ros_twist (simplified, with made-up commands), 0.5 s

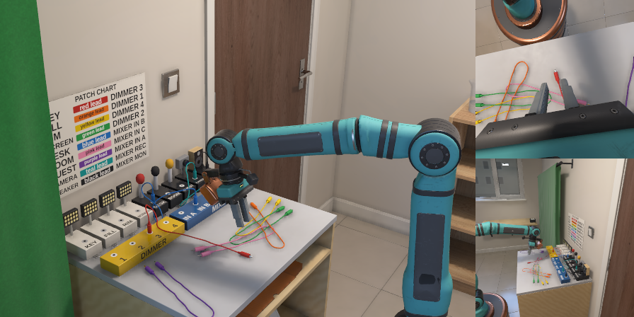R 452 346 120, -27 -13 -96, -42 91 0, 26. Camera -710 1126 949, 76 -50 -41, -54 -84 2

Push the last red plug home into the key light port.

twist: {linear: {x: -0.012, y: -0.006, z: -0.106}, angular: {x: -0.19, y: 0.39, z: 0.07}}
gripper: {position: 0.026}
